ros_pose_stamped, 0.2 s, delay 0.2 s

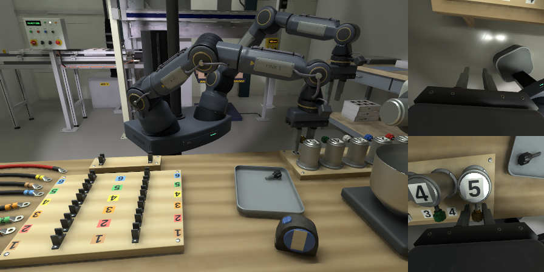R 605 37 901, 0 -1 -100, -56 -83 1, 27. L 550 329 996, 0 0 -100, -56 -83 0, 31. Camera 915 -627 1231, -69 59 -41, 65 76 1
right_pose: {position: {x: 0.6051, y: 0.0368, z: 0.9007}, orientation: {x: 0.956, y: -0.293, z: -0.001, w: 0.003}}
right_gripper: {position: 0.0268}
left_pose: {position: {x: 0.5503, y: 0.3292, z: 0.9959}, orientation: {x: -0.956, y: 0.293, z: -0.001, w: 0.000}}
left_gripper: {position: 0.0306}

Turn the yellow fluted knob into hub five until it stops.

right_pose: {position: {x: 0.6010, y: 0.0309, z: 0.8945}, orientation: {x: 0.956, y: -0.293, z: 0.001, w: -0.001}}
right_gripper: {position: 0.0253}
left_pose: {position: {x: 0.5508, y: 0.3304, z: 0.9950}, orientation: {x: -0.956, y: 0.293, z: -0.001, w: 0.000}}
